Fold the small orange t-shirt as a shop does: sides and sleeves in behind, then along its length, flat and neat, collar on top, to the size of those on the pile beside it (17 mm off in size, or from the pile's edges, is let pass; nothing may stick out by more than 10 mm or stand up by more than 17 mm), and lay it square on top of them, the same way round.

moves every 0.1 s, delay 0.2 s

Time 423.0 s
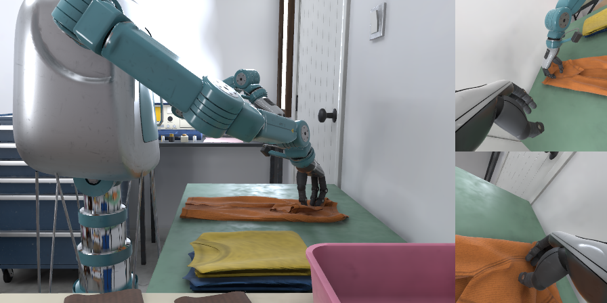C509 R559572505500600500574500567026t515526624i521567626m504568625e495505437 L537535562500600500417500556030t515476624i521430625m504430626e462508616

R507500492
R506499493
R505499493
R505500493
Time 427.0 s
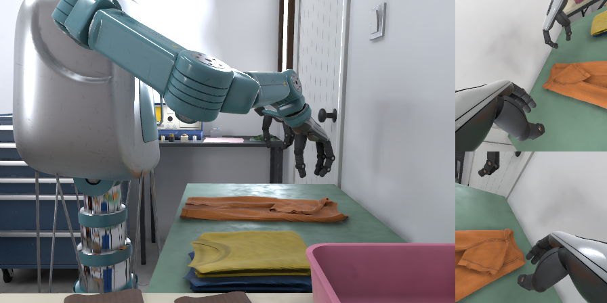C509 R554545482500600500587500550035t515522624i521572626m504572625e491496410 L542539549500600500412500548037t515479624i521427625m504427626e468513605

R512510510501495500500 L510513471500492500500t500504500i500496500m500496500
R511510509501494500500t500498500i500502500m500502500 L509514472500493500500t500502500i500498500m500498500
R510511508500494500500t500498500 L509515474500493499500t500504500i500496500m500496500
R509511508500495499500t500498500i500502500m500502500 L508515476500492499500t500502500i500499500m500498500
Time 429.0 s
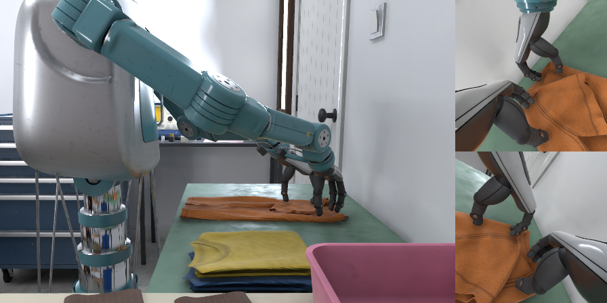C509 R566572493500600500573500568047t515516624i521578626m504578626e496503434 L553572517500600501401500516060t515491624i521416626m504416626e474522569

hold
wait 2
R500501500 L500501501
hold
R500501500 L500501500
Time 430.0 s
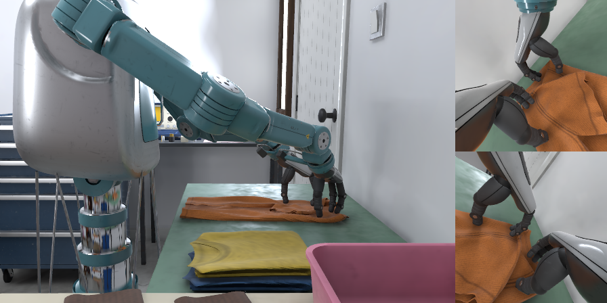C509 R566573493500600500573500568047t515516624i521578626m504578626e496504434 L553573517500600501401500516060t515491624i521416626m504416626e474523569

R500501500 Lm501500499
R500502500 L500502500
hold
hold
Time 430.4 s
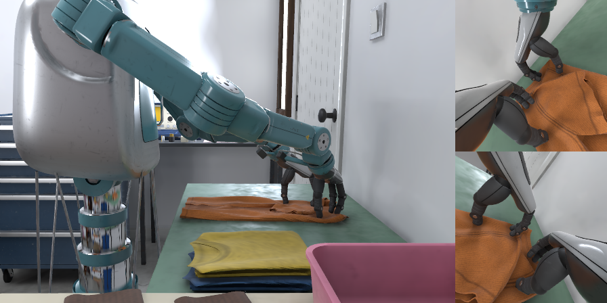C509 R566574493500600500573500568047t515516624i521578626m504578626e495504434 L553574517500600501401500516060t515491624i521416626m504416625e474523569

Li499499500
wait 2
Lm500499501
R500501500
R500502500
hold
R500502500
Li501500500
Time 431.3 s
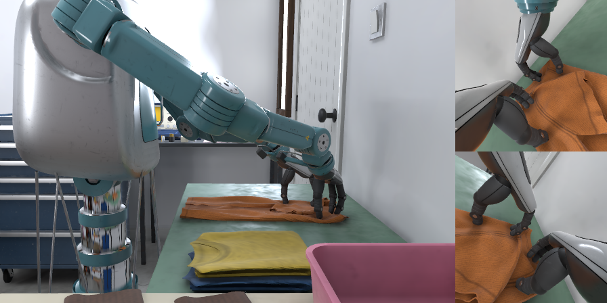C509 R566574493500600500573500568047t515516624i521578626m504578626e495504434 L553574517500600501401500516060t515491624i521415625m504415625e474523569

L500500501
L500500503t501501500
L500501504m499500500
L501501504
L501501505
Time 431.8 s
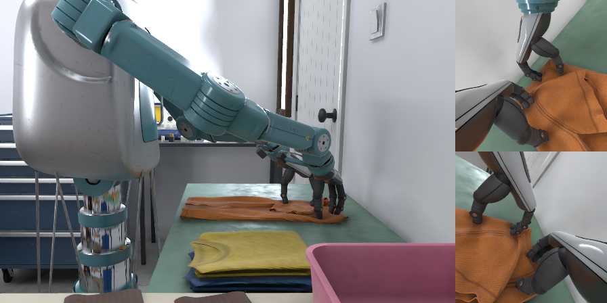C509 R566574493500600500573500568047t515516624i521578626m504578626e495504435 L553573518500600501401500516061t516491624i522415626m504415626e474523570

L500501506t499500500
L500501505
L500501505i499501500
L501500506i499501499
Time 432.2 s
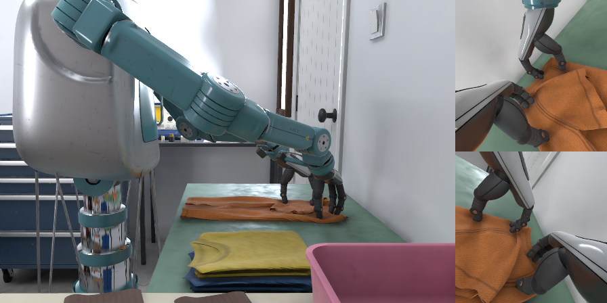C509 R566574493500600500573500568047t515516624i521578626m504578626e495504435 L553574520500600501401500517061t516491624i522415625m504415625e474523572

L501500506m501501499
L501501506
L500501505t498500500
L500500505i500499501
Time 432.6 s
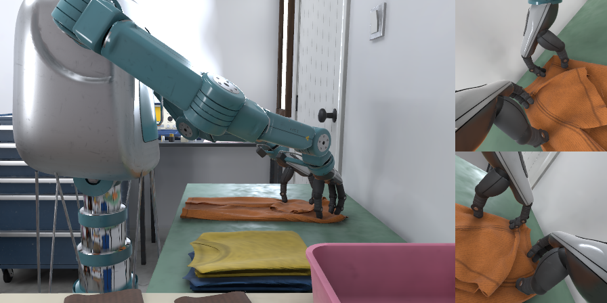C509 R566574493500600500573500568047t515516624i521578626m504578626e495504435 L553574522500600501401500517060t516491624i521416625m504416625e473523573

Rt499501501 L500500506t498500499m500499501
L501500506
L501501505
L501501504t501500500
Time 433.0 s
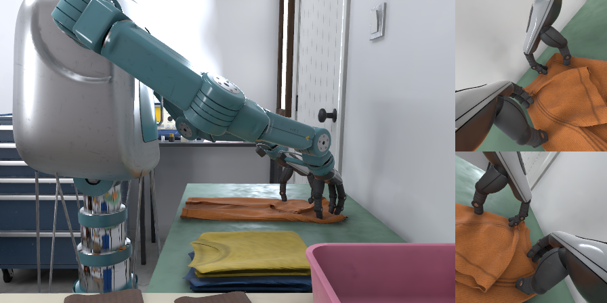C509 R566574493500600500573500568047t515516625i521578626m504578626e495504435 L553573525500600501401500517060t514491624i521415625m505416625e473523575

L500500503t501500501m499500500
Rt500500499 L500500503
Li501501500
hold
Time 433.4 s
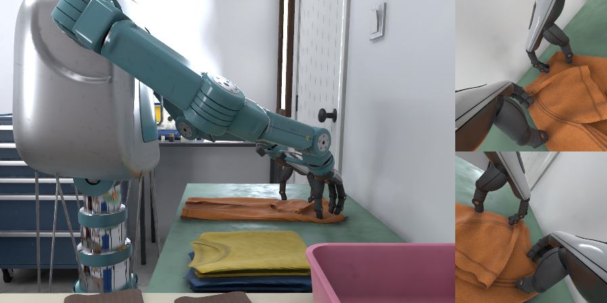C509 R566574493500600500573500568047t515516625i521578626m504578626e496504435 L553573526500600501401500516060t515491624i521415626m504416625e472523576

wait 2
R500500500 L500498500i499501500
R500498500 L500496500t500498500i499502500m500502500
R500495500 L500493500t501493500i499504500
R500492500 L499490499499501500500t501484498i500510499m501506499
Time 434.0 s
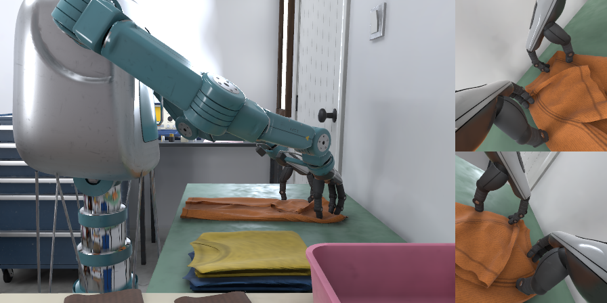C509 R566574493500600500573500568047t515516624i521578626m504578626e495504434 L553573526500600501401500516060t515491625i521416626m504416625e473523576

R500491499 L499489498t502475496i500516498m501509498
R500490499 L499490498500501500500t499503500i500499500m500502500
R500490499 L498492497500502500500
R499490499500500499500 L497496496500502500500t499511502i500494501m500499501
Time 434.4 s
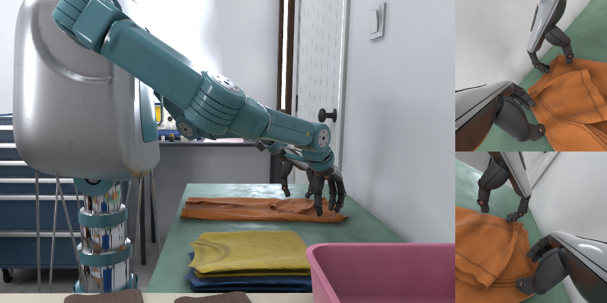C509 R566570493500600500573500568047t515516624i521578626m504578626e496503432 L553568526500600500402500518032t516473623i521428625m504423624e473523577

R499491499 L496499493500503500500t500504500i500499500m500500501
R500492498 L495500490500504500500t500499500
R500493498501501500500 L495500488500504500500t500499500i500501500m500501500
R499494498501502500500 L495500487500504500500i500502500m500502499
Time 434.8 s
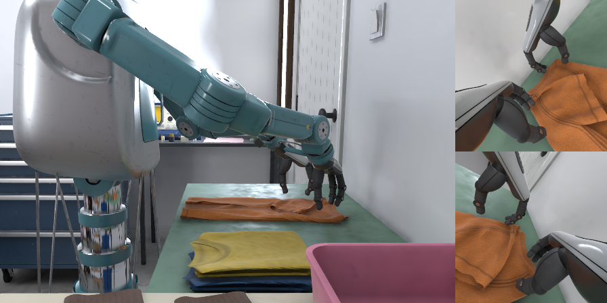C509 R566566493501600500573499568047t515516624i521578626m504578626e496502429 L551567523500600500402500521047t515484624i521422625m504421626e473523577

R498495497500503500500 L496500488500504500500t500496500i500503500
R499495497500503501500i500499500 L497500490500504500500t500499500i500501500m500501500
R499494497500503501500 L499502494
R499494495500503500500 L500504497
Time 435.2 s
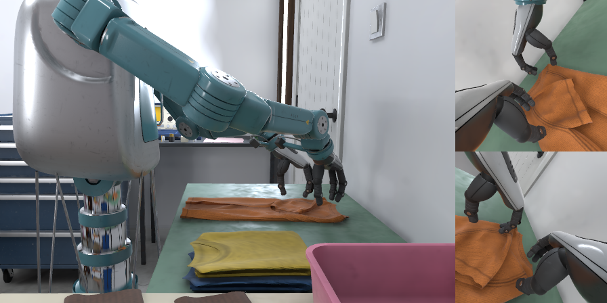C509 R565564492501600501575499566047t515516624i521578626m504578626e495501427 L549567518500600500404500527043t515482624i521424625m504423625e473523575

R498494494500503500500 L500507498
R498495494500503500500m500499500 L500509498
R499495494500503500500 L501509498
R499495493500503500500 L502507499
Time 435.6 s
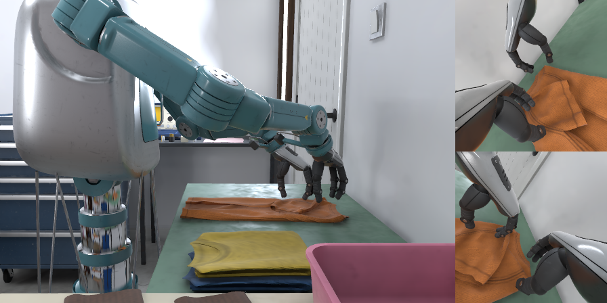C509 R565561489501600501579499562047t515516624i521577626m504578626e495501424 L549570517500600500404500528043t515482624i521424625m504423625e473523574

R498495493500503500500 L502504498
R498495493500503500500 L502501498
R498495493500503500500 L504500498
R498495493500503500500t500501500 L506500498
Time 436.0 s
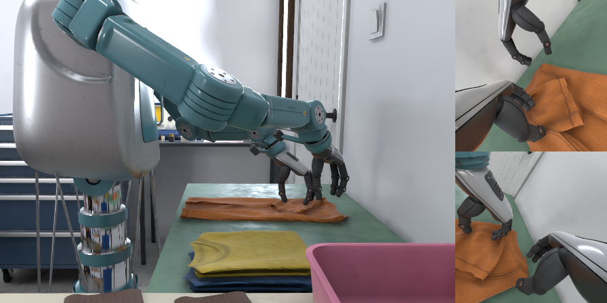C509 R564559487501600501581499559046t515516624i521577626m504577626e494501421 L550572516500600500404500528044t515482624i521424625m504423625e473523573

R498496493500503500500 L507500498
R499496493500503500500 L508500498
R499496494500504500500 L509500497
R499497494 L510500497
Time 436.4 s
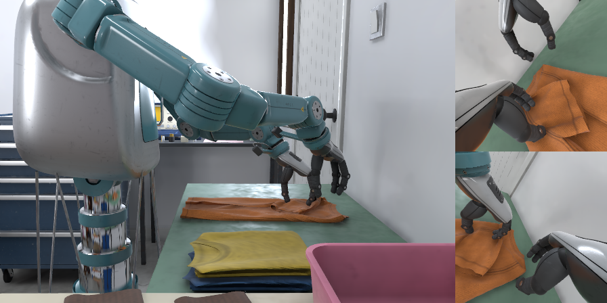C509 R563557483501600501584499555046t515516624i521577626m504577626e493500418 L552572515500600500404500528044t515482624i521424625m504423625e475522571

R498498494500503501500 L511500498
R498498494500503501500i500499500m500499500 L511500498
R499497495500503500500 L511500497
R499498496500503500500 L510500498
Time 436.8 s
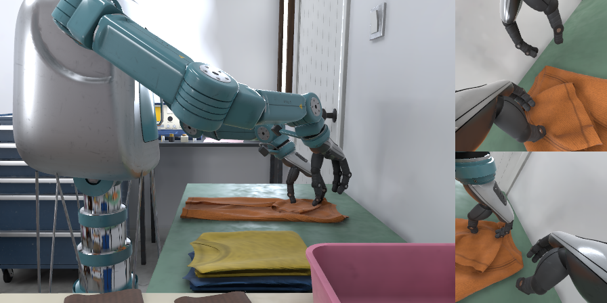C509 R563555481500600501587499550045t515517624i521577626m504577626e492500416 L558572514500600500404500528044t515482624i521424625m504423625e478520567

R499499496500503500500 L510499498
R500499497500503500500 L510500498
R500499498500503500500 L510500498
R500499500500503500500 L508500498
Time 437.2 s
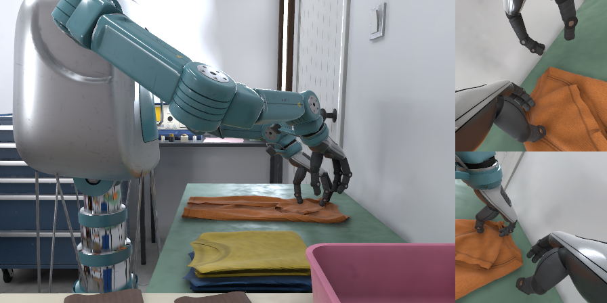C509 R562555479501600501588499547045t515517624i521576626m504576626e491500414 L561572513500600500404500528044t515483624i521424625m504423625e481517564

L506500499
L506500500
R500500500500501500500 L504500500
L502498500
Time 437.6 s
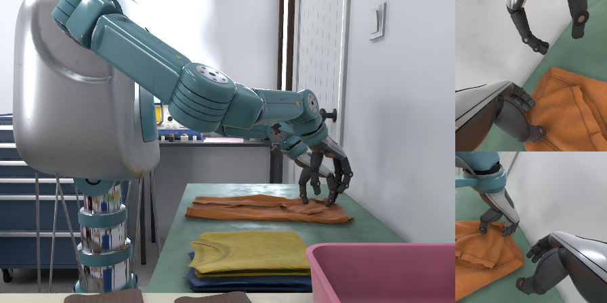C509 R562554479501600501590499544045t515517624i521576626m504576626e491501415 L565572512500600500404500528044t515482624i521424625m504423625e483515562

L501495500
L501492500
R500500500499501500500 L501489501
L501487501
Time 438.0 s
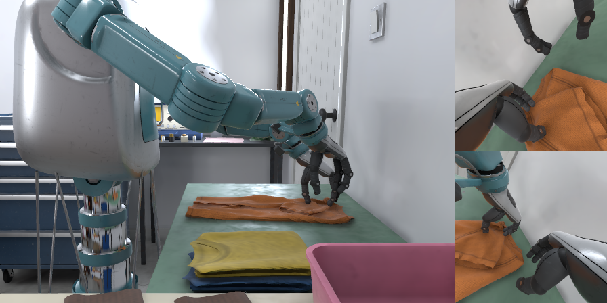C509 R562554479501600501590499543045t515517624i521576626m504576626e491501415 L566571512500600500404500528044t515482624i521424625m504423625e484514562

R500500500 L501488502
L500490502500501500500
R500500500500501500500 L500491503e503497508
L499491504500501500500
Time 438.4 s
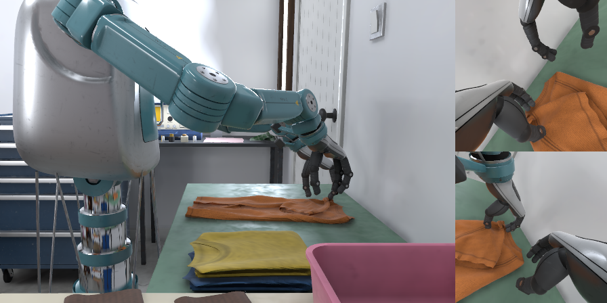C509 R562554479501600500591500542045t515517624i521576626m504576626e491501415 L566566513500600500404500529044t515482624i521424625m504423625e484514564

R500500500 L498491506500501500500
L498492506500502501500
R500500500501501500500 L498492508500502501500
R500500500 L497492510
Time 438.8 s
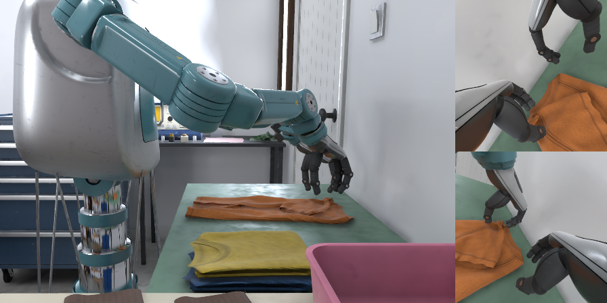C509 R562554479501600500591500541045t515517624i521576626m504576626e491501415 L565561515500600500405500531044t515482624i521424625m504423625e485513568

R500500500500501500500 L496492511499501500500
L496492513500502500500
L496493514500502500500
L496493514
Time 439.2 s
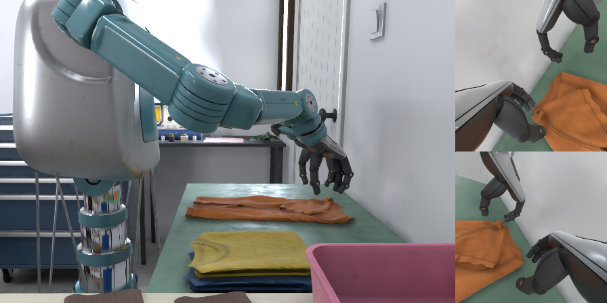C509 R562554479501600501592499540045t515517624i521576626m504576626e491501415 L564558519500600500405500532044t515482624i521424625m504423625e484514573

R500500500500501500500 L496493513500501500500
L496494512
L496497510500501500500
L497498507
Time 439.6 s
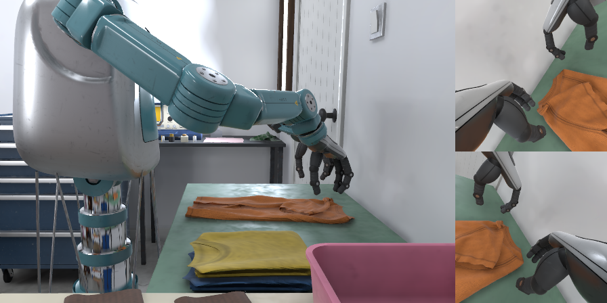C509 R562554479501600501592499539045t515517624i521576626m504576626e491501415 L562555526500600500406500534044t515482624i521424625m504423625e482514579

hold
L500499501
hold
hold
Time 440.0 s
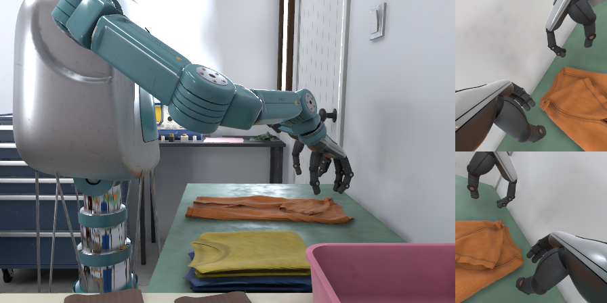C509 R562554479500600501592499539045t515517624i521576626m504576626e491501415 L561554528500600500406500535044t515482624i521424625m504423625e482514581

R503501501500501500500 L501502499t500498500i500501500m500501500
R506503502500502501500e505497506 L501504498500499500500t501492499i500505499m500503499
R510505504499503501500 L501507497500498499500t500499500i500501500m500501500
R514506505499505501500 L501509495500498499500t501490498i500506499m500504499
R515508505499506501500 L502510495500498499500t500500501i500501501m500501501
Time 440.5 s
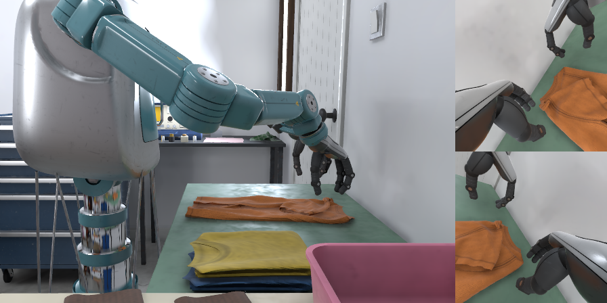C509 R565555480500600500593500537045t515517624i521576626m504576626e493500418 L562556527501600500406501534037t516478624i521427625m504425625e481515580

R517509505500506502500 L502511495499497498500t500498501i500504501m500504501
R516510506500506502500 L501512495499497498500t499499501i500503501m500504501
R514510505499507501500 L501512495499497498500t499495500i500506500m500505500
R512510504499507501500 L502511496500497498500t500495500i500506500m500506500
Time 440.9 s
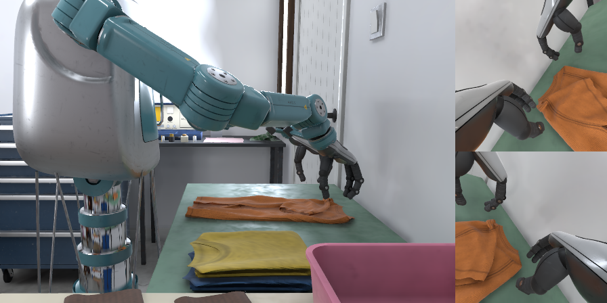C509 R572560482496600500596504528045t515517624i521576626m504576626e496501427 L563560525503600499405503530031t516476625i521430626m504429626e480517577

R510510503499507502500 L502511496500497498500t500495500i500506500m500506500
R508510502499506502500 L501511496500497498500t500496500m500506500
R505510502499505501500 L501511497500497498500t500492498i500507498m500503499
R503511501500504500500 L501510498500498499500t501484495i500511496m500505497
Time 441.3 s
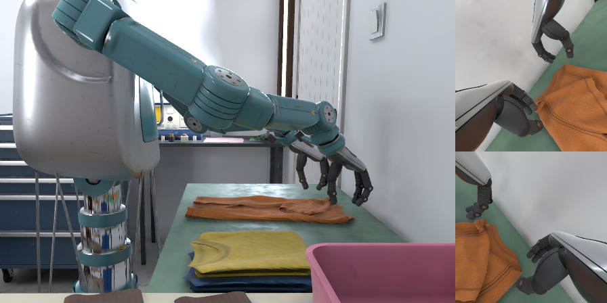C509 R576563483493600499598507519045t515517624i521576626m504576626e498500436 L563565523505600499404505526019t515470625i521437626m504435626e479518574

R502512501500502500500 L501510498499499499500t500499500i500501500m500501500
R501512500500501501500 L501510498t500501500i500500501m500501500
R501511501500501501500 L501509499500499499500t499507502i500495502m500498501
R501511500500502500500 L501508499m500500501
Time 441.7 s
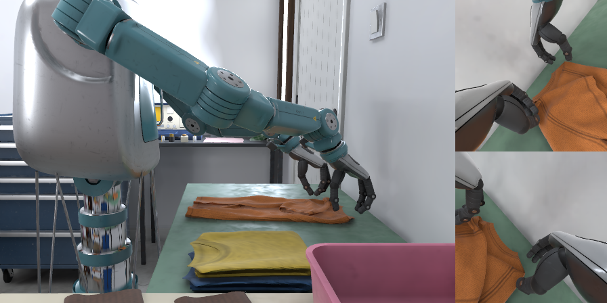C509 R577569484492600499599508514045t515517624i521576626m504576626e498501441 L564570522507600498403507524007t515463623i521442625m504439625e478519572

R501510500 L500508499t500503501
R500508500499501500500 L500506499m500501500
R500505501 L500504500
hold
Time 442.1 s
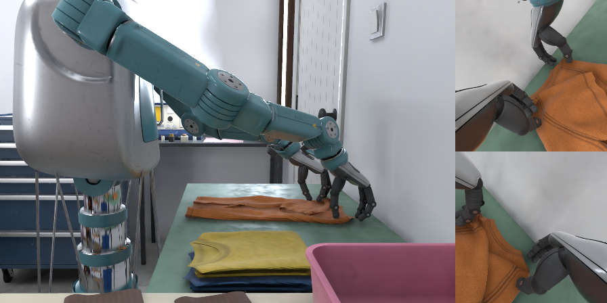C509 R577573484492600499599508512045t515517624i521576626m504576626e498502445 L564573522508600498403508523012t515466624i521440625m504439626e478520570

hold
hold
L500501500499499496500
L499501501498499493500
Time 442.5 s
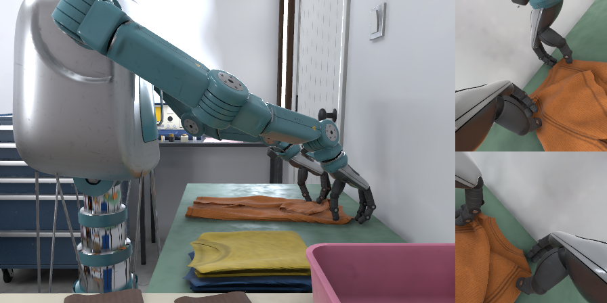C509 R577574484492600498599508512045t515517624i521576626m504576626e498502445 L564573522509600498403509523012t515467624i521440625m504440625e478520570

L498501501498499492500t500501501
L498501500498499493500t500503501i500497500m500497501
L501501500499499497500t500504500m500497500
L503501500500499501500
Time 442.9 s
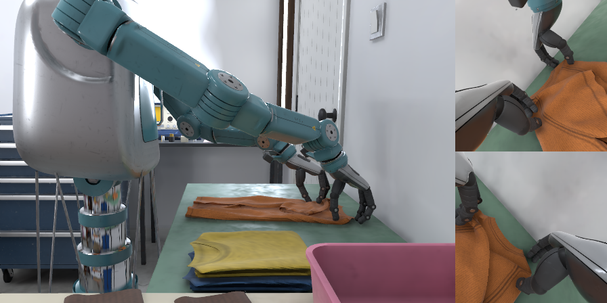C509 R577574484492600498599508512045t515517624i521576626m504576626e498502445 L564573522519598496404519521013t515467625i521438625m504438625e473523572

L504501500501499503500t501507500i500497500m500497500
L503501500501499503500m500497500
L503501499501498503500t501508500i500496500m500494500
L503501499500498503500
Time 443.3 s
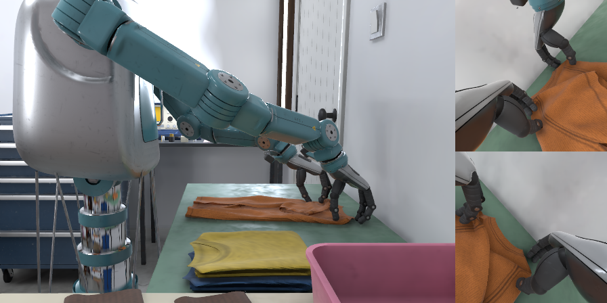C509 R577574484492600498599508512045t515517624i521576626m504576626e498502445 L565573522516599497403516520020t515471624i521436625m504436625e475522571

L503501500500499502500t500509501i500494500m500492501
L503501500501499502500t500508501m500493501
L503501500t500510500i500494500m500492500
L503501499500499501500t500509500m499494500
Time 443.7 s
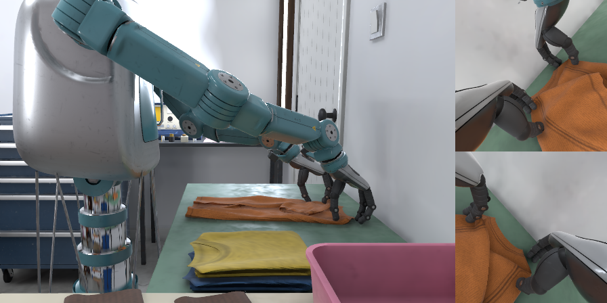C509 R577574484492600498599508512045t515517624i521576626m504576626e498502445 L567573521512599498402512518033t515478624i521430625m504428625e477520569

L503501500500499501500t500510500i500495500m499493500
L503501500500499502500t500510500i500494500m500493500
L503501500500499501500t500509500
L503501500500499501500t500509500i500496500m500496500
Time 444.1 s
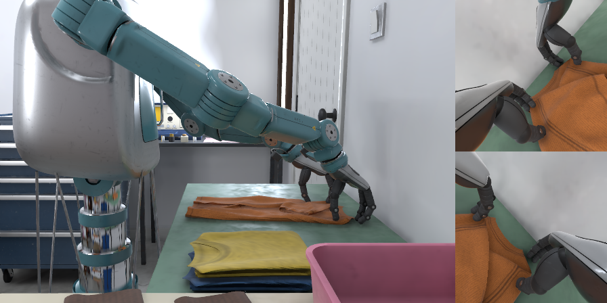C509 R577574484492600498599508512045t515517624i521576626m504576626e498502445 L568573521510599498402510516047t515485624i521425625m504421625e479519567

L503501500500499501500m500501500
L503501499t501507500i500496500m500500501
L502501499i500497500
L502501500500500501500t501505500i500496500m500497500
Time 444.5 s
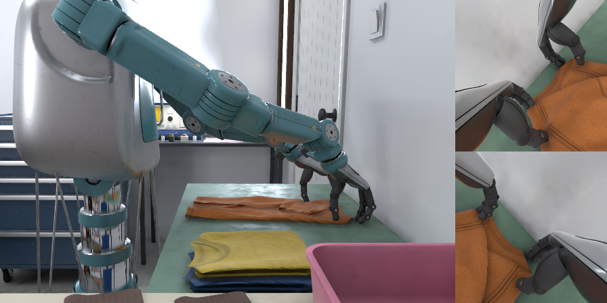C509 R577574484492600498599508512045t515517624i521576626m504576626e498502445 L569573521509600498402509515058t515492624i521420625m504418625e480518566

L503501500
L503501500t501504500i500496500m500497499
L503500499t500503500m500497500
L503500499500500500500t500503500i500496500m500496500
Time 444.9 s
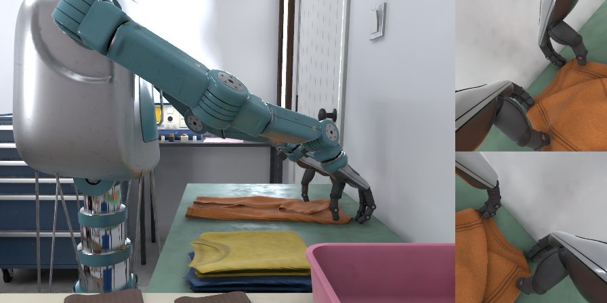C509 R577574484492600498599508512045t515517624i521576626m504576626e498502445 L570573521507600498401508515065t516496624i521416625m504415625e481517565

L503501499i500497500
L503501499500500500500
Lt500499501
Lt500498501
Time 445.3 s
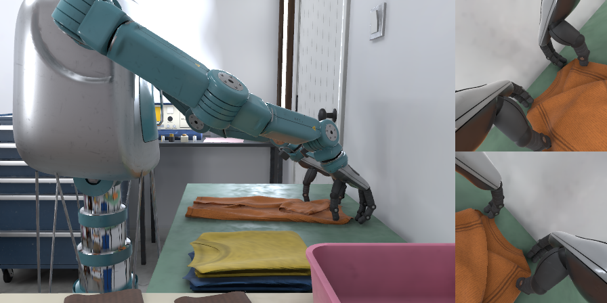C509 R577574484492600498599508512045t515517624i521576626m504576626e498502445 L571573521507600499401507515072t515500624i521412625m504412625e483516563

Lt500497501
Lt501496500
Lt501495500
Lt501495500
hold
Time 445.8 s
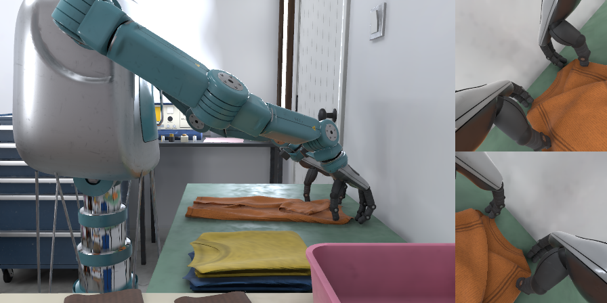C509 R577574484492600498599508512045t515517624i521576626m504576626e498502445 L571573521507600498401507515069t515496624i521412625m504412625e483515563

hold
L500500501
L500498501500500500500t500498500i500501500m500501500
L501496501t500497500i500503500
L502494500501499501500t500499500i500501500
R500501500501499500500 L501493500t500497500i500502500m500501500
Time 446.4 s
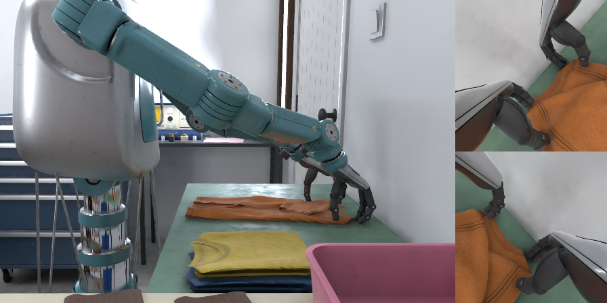C509 R577574484492600498599508512045t515517624i521576626m504576626e498502445 L571572521506600499401507515066t515494624i521413625m504412625e483516564

L501493500500500501500t500499500
R499501500 L502495501500499502500t500497500i500502500
R499500500500499499500 L503496500t500491500i500506500m500503500
R500501500 L504498500501499502500t500496500i500503500m500505500
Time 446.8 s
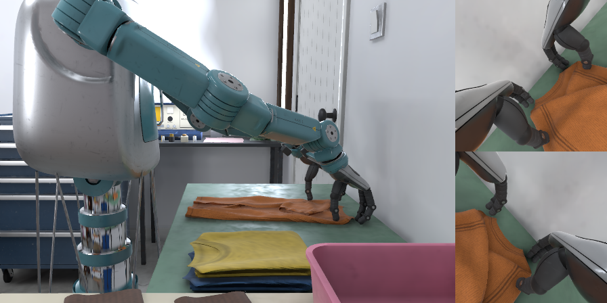C509 R577574484492600499599508513045t515517624i521576626m504576626e498502445 L572570521505600499401505514064t516493624i521415625m504413625e484514563

L507500502501498503500t500489500i500508500
R499501501500499500500 L509501502500498503500t499499500i500502500
R499501501 L509502502500498503500t500497500i500503500m500502500e512486494
L507502501500498503500t500490498i500508499m500506499e512485494
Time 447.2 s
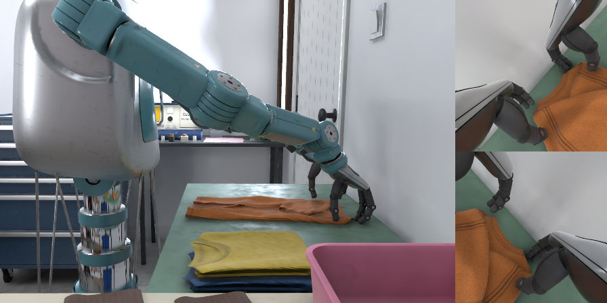C509 R577574484493600499599507514045t515517624i521576626m504576626e497502444 L574570522501600500401501512049t516484624i521421625m504417625e487510560

R500501500500499500500 L506501501500498502500t500499500i500502500m500503500e509487493
L504502501500498502500t500498500i500501500e506490493
R499501501501499499500 L503504501t500505501i500497501m500502501e505493495
Ri500501499 L501505500500499501500t500503500m500502500e504494495
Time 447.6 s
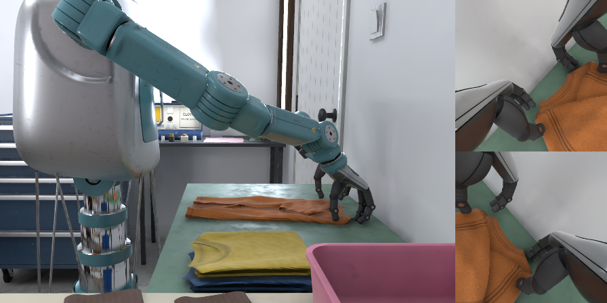C509 R577574484493600499599507516045t515517624i521576626m504576626e497502444 L577570522497600500400497508042t515480624i521425625m504421625e491505557

Rt500501500 L501505500i500499500e503494495
R500501500500499500500m500501500 L501506500e503495494
L501506501501499501500m500501500e503495493
R500501500i500500501m501501500 L500505500e502496495
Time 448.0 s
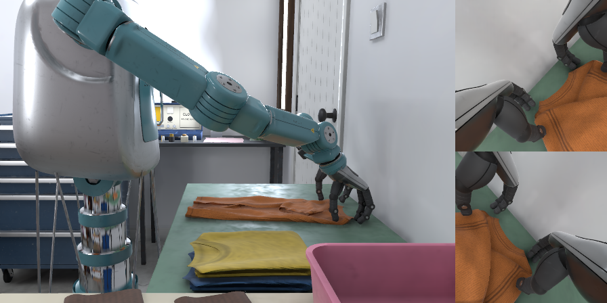C509 R577574484494600500598506517045t515517624i521577625m504576625e497503443 L577572522496600500400496508044t515483624i521424626m504423625e493502555

Rt501501500 L500504499e501497496
L501502500e501497497
Ri500499500 Le501498499
R500502500 Lt500499500
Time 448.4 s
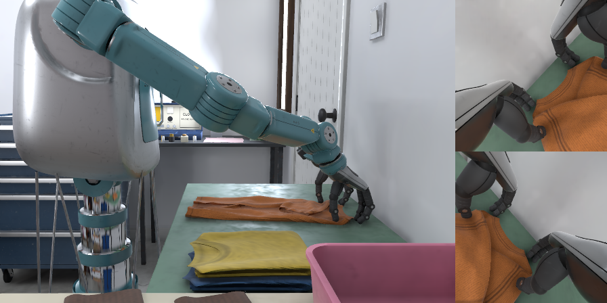C509 R577574484494600500598506517045t515517624i521577625m505576625e497503443 L577574522495600501400495507044t515483624i521424625m504424625e493501553

hold
Rm499500500
hold
Rt500500501
L500502500t500499501
hold
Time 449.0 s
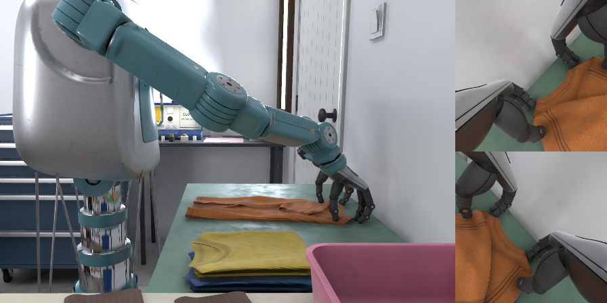C509 R577574484495600500598505517044t515517625i521576625m504576625e497503443 L577574522495600501400495507044t515483624i521424625m504424625e494500553

hold
Lt500499500
Rt501500499
R499502500t500502499 Lt500498499
R498502500499500500500t500506499i500497500m500498500 L499502500499500500500t500494499i500503500m500501500
R497503499t501512498i500493499m500496499 L498503500499501501500t501488498i500506499m500503499
